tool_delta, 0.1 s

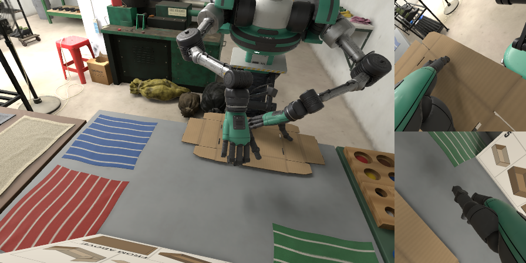R 143 483 481, -3 99 16, 8 17 -98, 0, tips 65 96 80, 23 81 105, 4 84 111, -13 78 106, -32 69 91. L 313 564 663, 3 100 -3, 86 -4 -50, 96, tips 15 37 106, 27 -144 97, 1 -153 100, -18 -145 97, -39 -124 84. Base. Camera 1357, 3 65 76, 100 -5 0

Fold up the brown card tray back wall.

R500496514500495501500t499500500i500500501m500500500r500500500l500500500 L501500503499497501500t500500501i500500500m502503503r500500500l500499499 B500500500
